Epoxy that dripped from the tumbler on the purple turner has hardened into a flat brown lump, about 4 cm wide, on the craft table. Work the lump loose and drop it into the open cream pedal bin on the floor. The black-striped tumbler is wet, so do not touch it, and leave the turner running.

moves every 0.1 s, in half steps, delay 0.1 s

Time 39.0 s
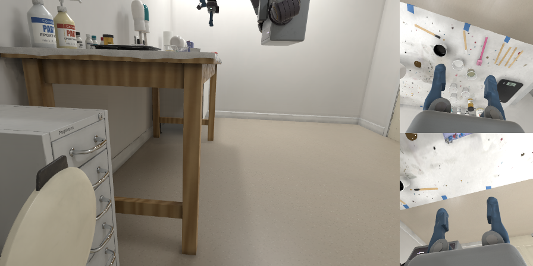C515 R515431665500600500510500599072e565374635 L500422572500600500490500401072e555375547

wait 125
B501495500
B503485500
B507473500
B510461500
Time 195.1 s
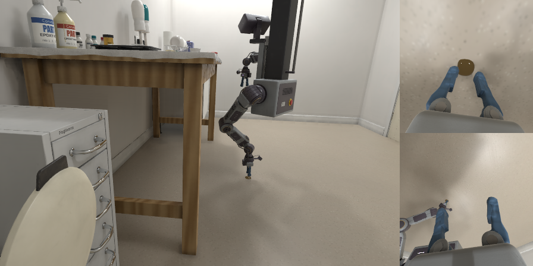C515 R591531744500600500566500575072e615474691 L590674638507600500500500400029e542582621

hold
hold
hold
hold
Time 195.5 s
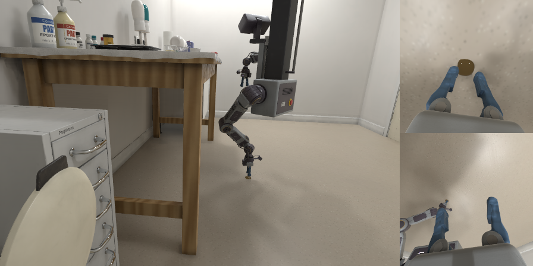C515 R591531744500600500566500575072e615474691 L590674638507600500500500400029e542582621

L500500500500498500517
L500504500500496500500
L501506498500492500500
L501512498500488500500
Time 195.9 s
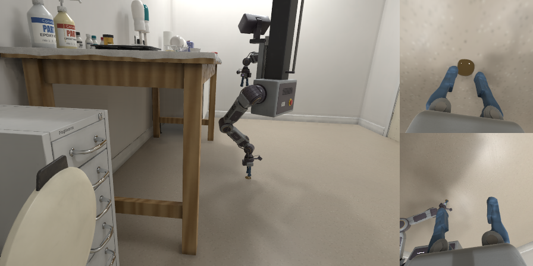C515 R591531744500600500566500575072e615474691 L590675638507600500501500400035e542582621

L501516498500484500500
L500518500500484500500
L500520500500488500500
L500520500500492500500
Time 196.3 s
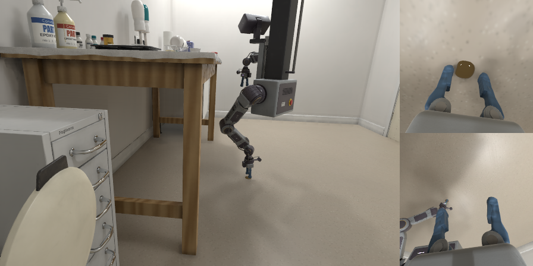C515 R591531744500600500566500575072e615474691 L590677638507600501510500400046e544583620

L500520500
L500518500
L502514501
hold
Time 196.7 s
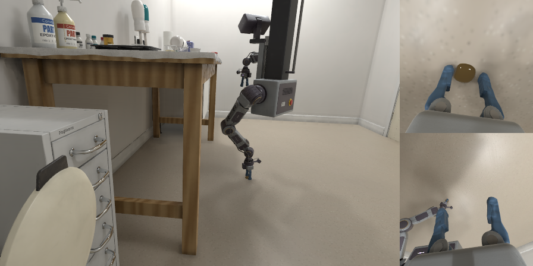C515 R591531744500600500566500575072e615474691 L590680638507600501512500401046e546584620

hold
hold
hold
hold
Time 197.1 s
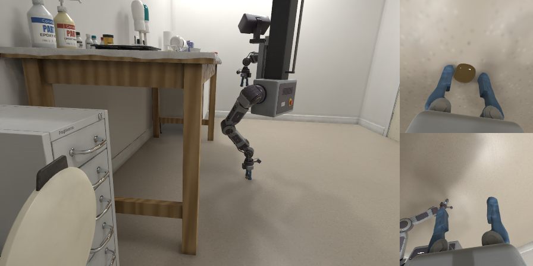C515 R591531744500600500566500575072e615474691 L590680638507600501512500401046e546585620

L500508500500500500490
L500508500500500500490
L500508500500500500490
hold
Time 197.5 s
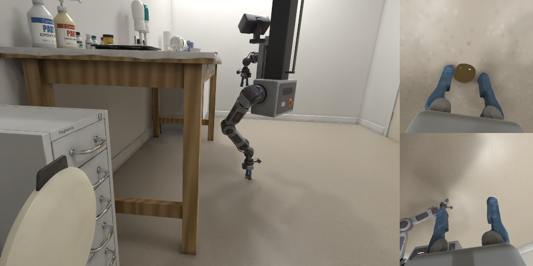C515 R591531744500600500566500575072e615474691 L590680638507600501512500401046e546585620

hold
L500508500500500500490
L501508498500500500490
hold
